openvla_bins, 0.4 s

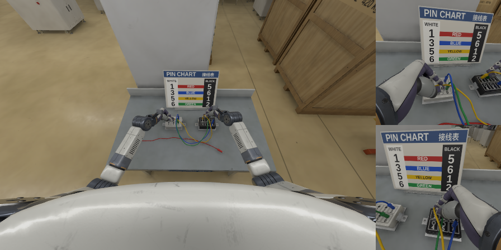R 112 -62 814, -60 32 73, 18 -83 52, 0, tips 14 40 126, 17 54 126, 6 44 68, -10 41 60, -22 40 55. L -100 -42 791, 64 31 70, 16 84 -52, 0, tips 15 -34 125, 17 -48 125, 7 -44 68, -10 -42 60, -21 -40 54. Base. Head 0 58. Camera 750, 0 -53 -85

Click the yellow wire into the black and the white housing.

124 123 132 119 165 104 0 128 130 127 128 127 128 128 128 127 128 129 126 128 128 128 128 129 128 128 128 128 0 128 128 128 128 128 128 128 128 128 128 128 128 128 128 128 128 128 128 128 128
